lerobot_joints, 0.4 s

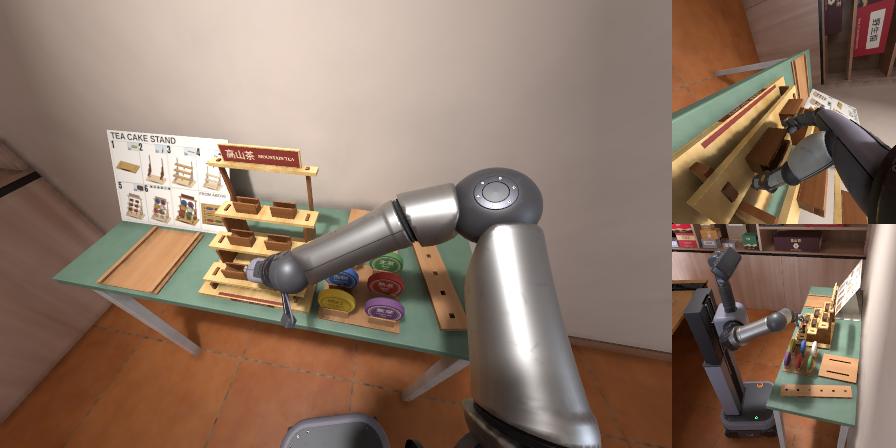R joints 121 15 59 118 -127 -39 45, 439 122 83, 47 -12 -87, 25 97 0, 77, tips 13 -5 104, 20 85 106, 5 84 105, -9 35 49. Torso joints 684. Base. Head -5 45. Camera 132 -8 559, 70 -6 -71, -9 -100 0
{"j1.pos": 121.2, "j2.pos": 14.7, "j3.pos": 59.4, "j4.pos": 118.5, "j5.pos": -127.4, "j6.pos": -39.1, "j7.pos": 44.6, "grip.pos": 95, "thumb_x.pos": 12.5, "thumb_y.pos": -4.7, "thumb_z.pos": 103.8, "index_x.pos": 19.7, "index_y.pos": 85.0, "index_z.pos": 105.5, "middle_x.pos": 4.8, "middle_y.pos": 84.3, "middle_z.pos": 105.1, "ring_x.pos": -8.6, "ring_y.pos": 35.1, "ring_z.pos": 49.2, "t1.pos": 683.6, "forward.pos": 0.0, "left.pos": 0.0, "turn_left.pos": 0.0, "pan.pos": -5.1, "tilt.pos": 45.0}

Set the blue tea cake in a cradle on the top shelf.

{"j1.pos": 129.0, "j2.pos": 13.7, "j3.pos": 65.4, "j4.pos": 124.6, "j5.pos": -118.6, "j6.pos": -43.5, "j7.pos": 46.5, "grip.pos": 98, "thumb_x.pos": 12.6, "thumb_y.pos": -7.1, "thumb_z.pos": 104.2, "index_x.pos": 19.7, "index_y.pos": 84.0, "index_z.pos": 105.5, "middle_x.pos": 4.8, "middle_y.pos": 85.1, "middle_z.pos": 105.1, "ring_x.pos": -8.6, "ring_y.pos": 34.1, "ring_z.pos": 54.2, "t1.pos": 683.7, "forward.pos": -0.1, "left.pos": 0.0, "turn_left.pos": 0.0, "pan.pos": -5.1, "tilt.pos": 45.0}
